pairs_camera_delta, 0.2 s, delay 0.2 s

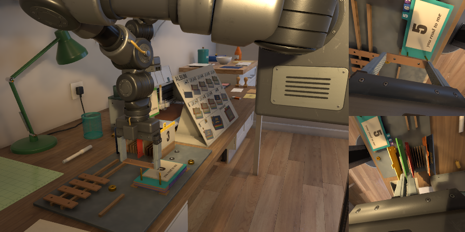R -94 -79 955, 11 97 22, -88 -1 47, 5. L -95 122 759, 2 96 30, 90 12 -42, 99. Base. Camera 422, -2 -96 -29

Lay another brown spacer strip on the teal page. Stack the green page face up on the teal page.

R: position x=+41 y=+8 z=-27 rotation rx=-10.0 ry=+7.5 rz=-10.9 grip=-5 | L: position x=+28 y=+9 z=-10 rotation rx=-0.2 ry=+0.1 rz=-0.4 grip=-11 | base forward=+0 left=+0 turn_left=+0.0
